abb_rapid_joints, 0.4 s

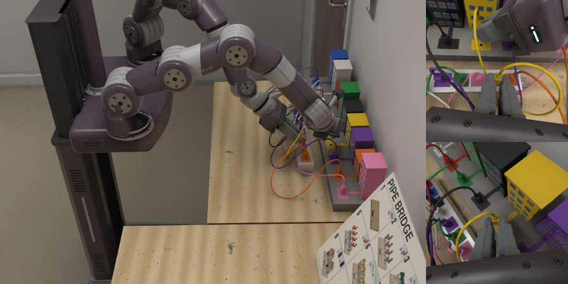R joints 2 65 -9 84 67 39 64, 629 -76 84, 32 58 -75, 87 -50 -1, 11. L joints -39 28 47 75 62 -23 141, 528 -93 84, 69 -12 -71, -17 -99 0, 11. Torso joints 690. Base. Camera 364 -1375 1049, -5 79 -61, 100 3 -5
T_ROB_R: MoveAbsJ [1.8,65.1,-8.8,84.0,67.3,39.5,64.0], vmax, fine, tool0;
T_ROB_R: g_MoveTo 10.9;
T_ROB_L: MoveAbsJ [-39.3,27.7,47.4,75.0,62.5,-23.0,141.2], vmax, fine, tool0;
T_ROB_L: g_MoveTo 10.9;
Set_torso [690.0];
Set_base [0.0,0.0,0.0];

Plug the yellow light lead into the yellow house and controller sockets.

T_ROB_R: MoveAbsJ [2.0,66.3,-8.4,83.2,68.1,39.3,62.7], vmax, fine, tool0;
T_ROB_R: g_MoveTo 0.0;
T_ROB_L: MoveAbsJ [-38.7,30.7,47.0,72.2,62.0,-22.7,141.2], vmax, fine, tool0;
T_ROB_L: g_MoveTo 0.0;
